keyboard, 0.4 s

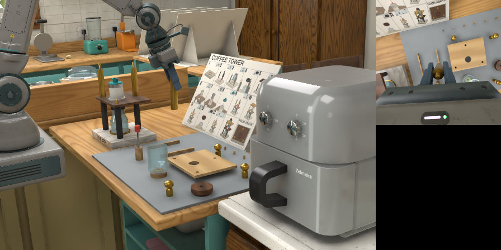R -51 297 1500, 30 95 12, 37 0 -93, 21. Base. Camera 1422, -1 27 96, 100 5 0

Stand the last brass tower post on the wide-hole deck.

> a92 r29 w66 q9 l1 x21
